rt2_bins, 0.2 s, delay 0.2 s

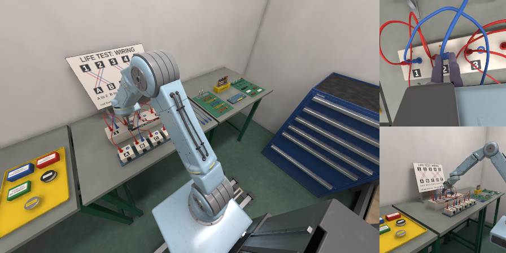R 667 104 992, 64 -1 -77, 0 -100 1, 11. Base. Camera 3 138 1497, 54 -40 -74, -60 -80 0

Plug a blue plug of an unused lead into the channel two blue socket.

0 128 128 127 128 128 128 255 128 128 128
